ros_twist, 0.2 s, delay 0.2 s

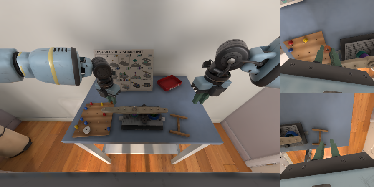R 447 -262 162, 0 0 -100, 11 -99 0, 21. L 511 157 82, 1 0 -100, -41 -91 0, 23. Base. Head 0 46. Camera 178 0 488, 69 0 -72, 0 -100 0

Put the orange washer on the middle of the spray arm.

right_twist: {linear: {x: 0.000, y: 0.000, z: 0.000}, angular: {x: 0.00, y: 0.00, z: 0.00}}
right_gripper: {position: 0.021}
left_twist: {linear: {x: -0.089, y: -0.174, z: 0.096}, angular: {x: 0.00, y: 0.00, z: 0.00}}
left_gripper: {position: 0.017}
cmd_vel: {linear: {x: 0.000, y: 0.000}, angular: {z: 0.00}}
head: {pan: 0.00, tilt: 0.00}
